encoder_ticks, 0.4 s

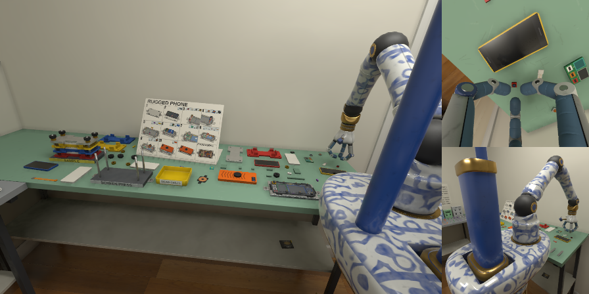R joints -2 45 -12 99 13 38 -41, 538 -57 55, -1 -1 -100, 91 41 -1, 18, tips 0 -17 132, 15 9 133, -15 9 132. Torso joints 590. Base. Camera -466 471 504, 92 5 -40, 8 -100 5
2022,2562,1912,3174,2197,2479,1586,18,0,-17,132,15,9,133,-15,9,132,590,0,0,2048

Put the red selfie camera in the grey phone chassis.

2048,2619,1918,3134,2204,2454,1580,19,0,-17,132,15,9,133,-15,9,132,590,0,0,2048
